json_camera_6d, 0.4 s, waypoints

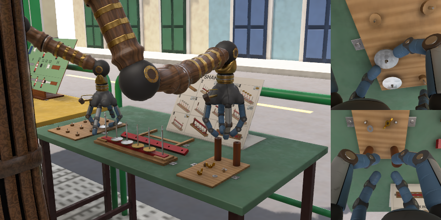R 210 79 1349, 2 97 24, -4 -24 97, 39, tips 0 -30 179, 29 0 179, 0 29 179, -29 0 179. L -292 81 1825, 2 97 24, -99 -2 16, 41, tips 0 32 163, 143 0 160, 0 -29 162, -143 0 160. Base. Camera 520, -2 -97 -24
{"right": {"position": [0.210, 0.079, 1.349], "rotation": [-0.999, 0.030, -0.037, -0.043, -0.240, 0.970], "gripper": 0.039, "thumb": [0.000, -0.030, 0.179], "index": [0.029, 0.000, 0.179], "middle": [0.000, 0.029, 0.179], "ring": [-0.029, 0.000, 0.179]}, "left": {"position": [-0.292, 0.081, 1.825], "rotation": [-0.159, 0.244, -0.957, -0.987, -0.017, 0.160], "gripper": 0.041, "thumb": [0.000, 0.032, 0.163], "index": [0.143, 0.000, 0.160], "middle": [0.000, -0.029, 0.162], "ring": [-0.143, 0.000, 0.160]}, "base": [0.000, 0.000, 0.000]}

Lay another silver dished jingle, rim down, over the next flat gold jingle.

{"right": {"position": [0.210, 0.079, 1.349], "rotation": [-0.999, 0.030, -0.037, -0.043, -0.240, 0.970], "gripper": 0.040, "thumb": [0.000, -0.030, 0.179], "index": [0.030, 0.000, 0.179], "middle": [0.000, 0.030, 0.179], "ring": [-0.030, 0.000, 0.179]}, "left": {"position": [-0.292, 0.060, 1.818], "rotation": [-0.160, 0.244, -0.957, -0.987, -0.017, 0.160], "gripper": 0.026, "thumb": [0.000, 0.030, 0.162], "index": [0.130, 0.000, 0.169], "middle": [0.000, -0.024, 0.160], "ring": [-0.130, 0.000, 0.169]}, "base": [0.000, 0.000, 0.000]}
